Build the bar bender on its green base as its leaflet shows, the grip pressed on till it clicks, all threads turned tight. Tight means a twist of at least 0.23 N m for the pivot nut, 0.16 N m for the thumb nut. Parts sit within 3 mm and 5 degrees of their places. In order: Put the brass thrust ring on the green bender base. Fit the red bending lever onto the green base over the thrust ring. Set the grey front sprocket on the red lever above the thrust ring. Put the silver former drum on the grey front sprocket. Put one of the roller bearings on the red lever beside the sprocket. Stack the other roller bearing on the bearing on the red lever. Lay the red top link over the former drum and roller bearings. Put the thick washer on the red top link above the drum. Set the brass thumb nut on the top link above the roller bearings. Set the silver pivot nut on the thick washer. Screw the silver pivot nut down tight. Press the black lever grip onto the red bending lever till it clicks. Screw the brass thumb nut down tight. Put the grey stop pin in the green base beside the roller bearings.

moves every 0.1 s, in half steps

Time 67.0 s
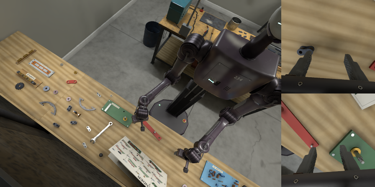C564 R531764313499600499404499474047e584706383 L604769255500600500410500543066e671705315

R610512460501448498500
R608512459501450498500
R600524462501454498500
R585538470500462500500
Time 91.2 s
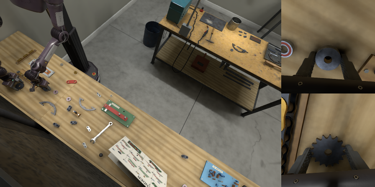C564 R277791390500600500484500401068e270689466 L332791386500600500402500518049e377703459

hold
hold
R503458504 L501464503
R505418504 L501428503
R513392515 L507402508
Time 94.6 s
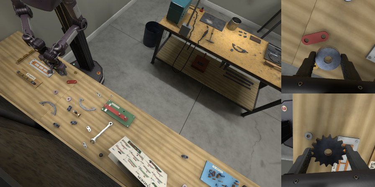C564 R345764438500600500467500405068e298705512 L372764412500600500402500520049e406704495

L502498501 B462547490
B463547490
B466543491
B470538492
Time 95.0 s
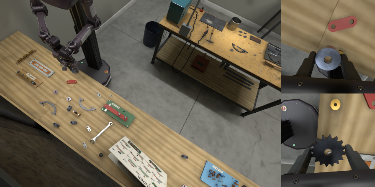C564 R368765447499600500465500406068e323705522 L394764420500600500403500523049e430705501

B476530494
B484520496
B492509498
B499504499
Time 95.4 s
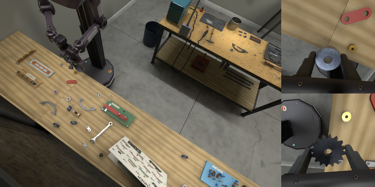C564 R376764450499600500464499407068e334705527 L402764423499600500403500524049e442705504

B502505499
B504510499
B504515498
B505521497
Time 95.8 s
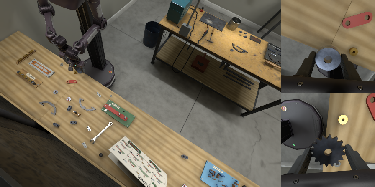C564 R378765446500600500463500407068e337705524 L404764419500600500403500524049e444705501

B507526496
B508531495
B509534494
B511538494
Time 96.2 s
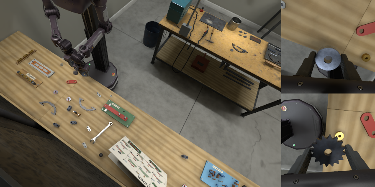C564 R389765438500600500462500408068e348705517 L415764411500600500403500526049e455705492

B512542494
B513545493
B514549492
B515552492
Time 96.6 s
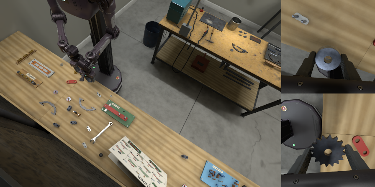C564 R404765425500600500460500409068e364705505 L429764397500600500404500528049e470705479

B515555491
B516557491
B517559491
B518561490
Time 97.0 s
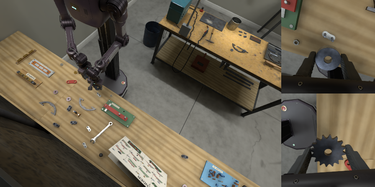C564 R422765409499600500457500410068e384705490 L447764380500600500405500531049e490705461

B518562490
B518563490
B518564490
B518565490
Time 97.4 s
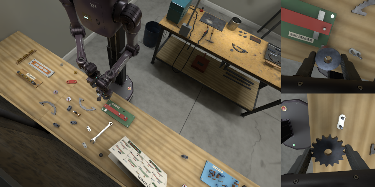C564 R442765390499600500454500411068e406705472 L465764360500600500406500534049e510705440

B518564490
B518563490
B518562490
B518561490
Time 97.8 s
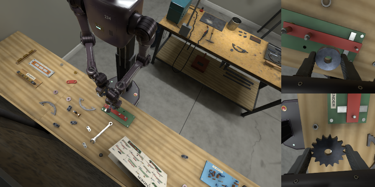C564 R460765370499600500451500413068e427705454 L483764340500600500407500537049e531705418

B517559491
B516558491
B515555491
B515552492
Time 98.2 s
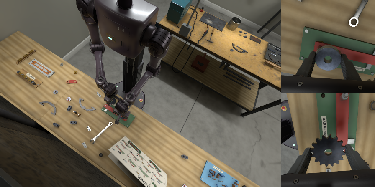C564 R477765353499600500449500414068e446705437 L498764322500600500408500539049e549705398

B514549492
B513546493
B512542493
B511538494
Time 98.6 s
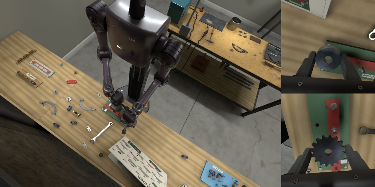C564 R489765338499600500447500415068e461705423 L510764307500600500409500541049e563705382

B509534495
B508530495
B507525496
B506520497
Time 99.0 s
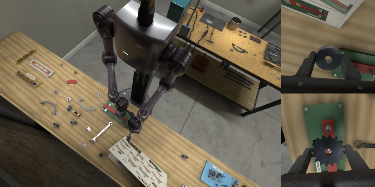C564 R497765329499600500446500416068e471705414 L517764298500600500409500542049e572705371

B504516498
B503511498
B502506499
hold
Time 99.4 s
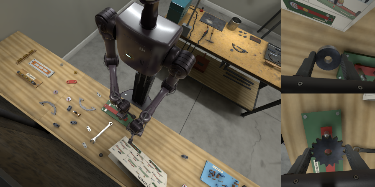C564 R499765326499600500446500416068e474705410 L520764294500600500410500543049e575705366

hold
hold
hold
hold
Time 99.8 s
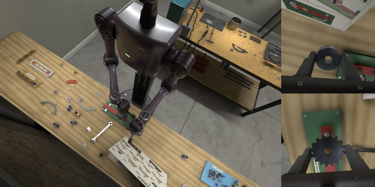C564 R499765326499600500446500416068e474705410 L519764295500600500410500543049e575705366

R515516496
R527534491
R519542493500498500500
R507538499
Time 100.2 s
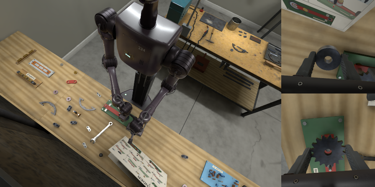C564 R503772324499600500446500416068e472705405 L520764294500600500410500543049e575705366

R501524503
hold
hold
hold
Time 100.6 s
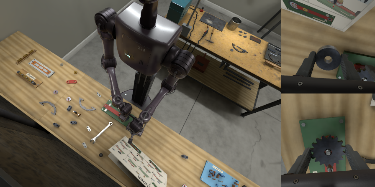C564 R503774325499600500446500416068e470705404 L519764295500600500410500543049e575705366

R499500502499500497500
R499502502
R498506504
R498510504
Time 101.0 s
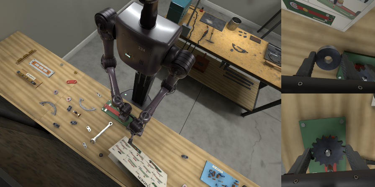C564 R503776325501600500447500416068e470705405 L519764295500600500410500543049e575705366

R501518503
R501524503
R499526502
R499524502
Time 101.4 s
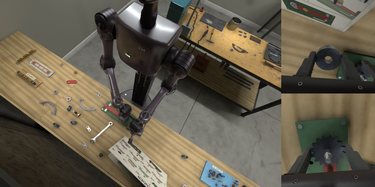C564 R503781325501600500447500416068e469704403 L519764295500600500410500543049e575705366

R501514503
R501506503500502500511
R501502503
hold
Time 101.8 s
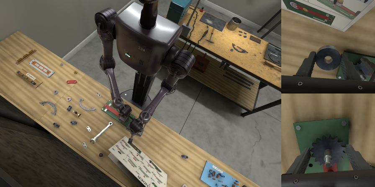C564 R503783325501600500446500416079e468704402 L519764295500600500410500543049e575705366

hold
hold
hold
R501462503 L488464488490500506500
R498424504499500502500 L476430471481500511500
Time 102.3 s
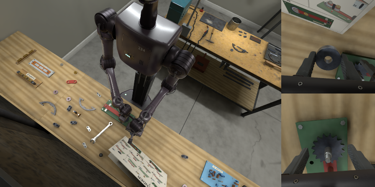C564 R503778324501600500446500416079e469704403 L518759292497600495410499543049e575705367

R482404505496504503500 L469408458475500515500
R460406505496510503496 L464398454472500517500
R421440507499518502500 L462392451471500519500
R389480509500526500492 L462392451471500519500
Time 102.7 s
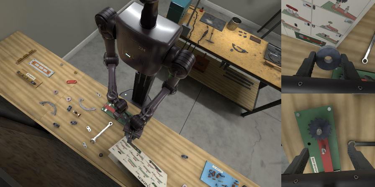C564 R491762325499600498438498422072e474705411 L510737281483595475410496543049e576705364

R375502511500530500500 L463394451472500517500
R375506511500530500497 L464400456473500516500
R377504512500530500500 L473418465478500514500
R379504511500532500497 L483440476484500510500
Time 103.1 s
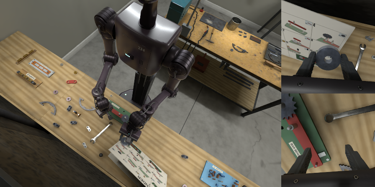C564 R463763327500600498421499439065e473706415 L503718272473587458410494544049e576705356

R380504509500532500500 L492466489490500506500
R378504508500530500497 L498488499
R379504511502530501500
R378504510501530503497
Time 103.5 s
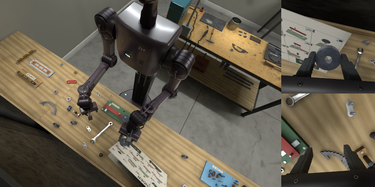C564 R437765329500600499409500459059e470705411 L502716271472585456411493544049e576705355

R378506508499530502500
R378504508500530500497 L501498503
R379504511500530500500
R379504511500530500497
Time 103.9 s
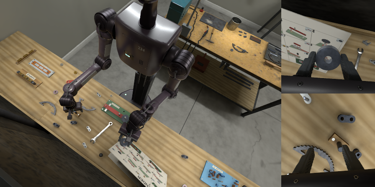C564 R410766331500600499402500481053e461704404 L502716271472585456411493544049e576705355

R382504510500530500500
R385502509499530502500
R403502509501526503500
R426500507502518501500
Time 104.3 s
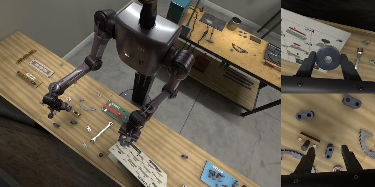C564 R386767332500600500400500501053e447698398 L502716271472585456411494544049e576705355

R462498504500510500500
R492496503499504502497
hold
R504498502
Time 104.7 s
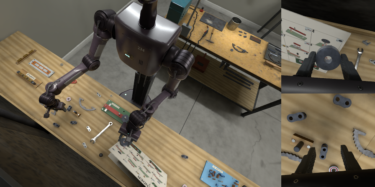C564 R383767332500600500400500504050e443696397 L502716271472585456411493544049e576705355

hold
hold
hold
hold
hold
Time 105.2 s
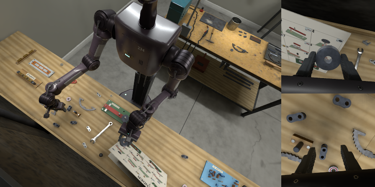C564 R383767332500600500400500504050e443696397 L502716271472585456411494544049e576705355

hold
hold
R504498500
L504498500
R504496502
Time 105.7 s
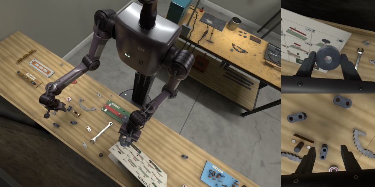C564 R383767332500600500400500504050e443696397 L503716271472585456411494544049e576705355

R504496502
hold
hold
B501497495
B503490482
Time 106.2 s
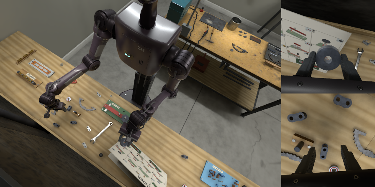C564 R383767333500600500400500505050e443696397 L502716271472585456411493545049e575705355

B505481464
B507473449
B508469441
B508469441
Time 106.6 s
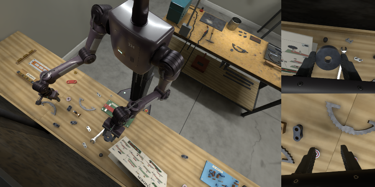C564 R364767358500600500402500519050e433696413 L474716280466585461418493557049e558705352

B507473450
B505481465
B502492483
hold
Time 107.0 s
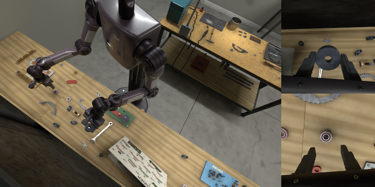C564 R351768381500600499405500530050e427697427 L450715291462585464425494566049e544705354

hold
hold
hold
hold
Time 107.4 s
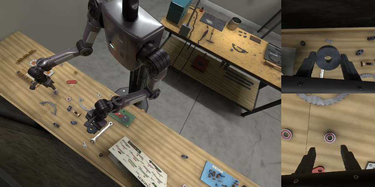C564 R353767378500600500404500529050e427696426 L453716289462585465425493565049e544705353

hold
hold
hold
hold
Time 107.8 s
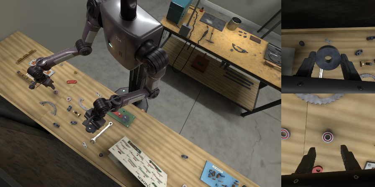C564 R352767380500600500404500530050e427697426 L452716290462585464425494566049e544705353

R504532500
R503568499
R503572504
R503556504
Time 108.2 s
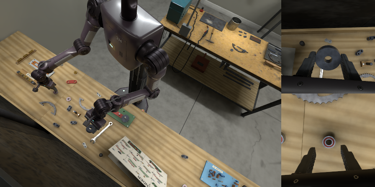C564 R353779379500600500404500529050e423695426 L452716290462585465425494566049e544705353

R503530504
hold
R503496499
hold
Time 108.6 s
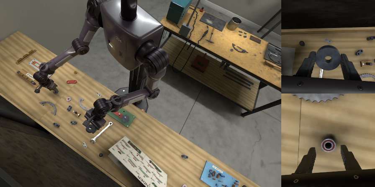C564 R353783380500600500404500529050e422694426 L452716290462585464425494566049e544705353

hold
hold
hold
R502516501
R502534501
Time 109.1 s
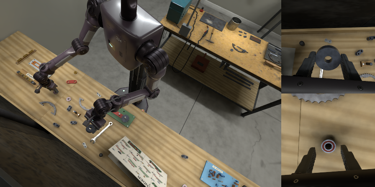C564 R352784379500600500404500530050e421693425 L452716290462585464425494566049e544705353

R501536503
R501526503500500500478
R504512502
hold
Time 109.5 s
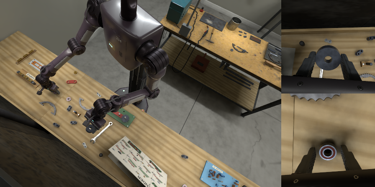C564 R352791379500600500404500529050e418690422 L452716290462585465425494566049e544705353

hold
hold
hold
hold
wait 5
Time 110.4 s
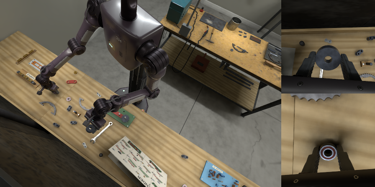C564 R352791379500600500404500529034e418690422 L452716290462585464425494566049e544705353

R504462502 L504532529511490496500
R502426501 L505568558524480492500
R503402504 L508590577530474488500
R504396502 L508596586531470486500
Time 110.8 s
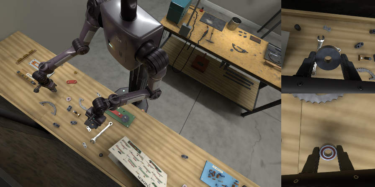C564 R352778379500600500404500529034e423695427 L453728300471592473417489554049e548705352

R504414502 L507600588530468483500
R502440501 L506600585528468483500
R502470501 L504600584528468483500
L505594582527468482500
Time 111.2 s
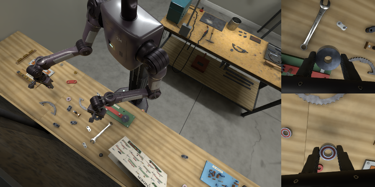C564 R352764380500600500404500529034e427697426 L454751319489599490405492529049e546705353

R502496501 L506576570519474483500
L506554552513480486500
L504528529508490493500
hold
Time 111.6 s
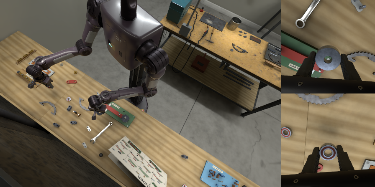C564 R352764380500600500404500529034e427697426 L454764331500600500401500514049e541706356

hold
R504498500
hold
hold
hold
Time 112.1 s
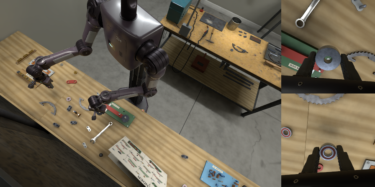C564 R352764380500600500404500529034e427697426 L454764331500600500401500514049e541706357

R502498501
hold
R503498499
L504498500500498500500
hold
L502498501 B497502504
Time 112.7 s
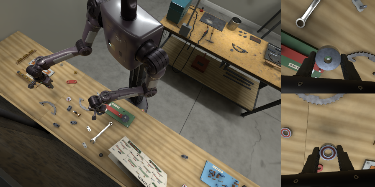C564 R352764379500600500404500529034e427696426 L454764330500600500401500513049e541706357

B490507518
R506496501 B479515536
B470521551
B464524559
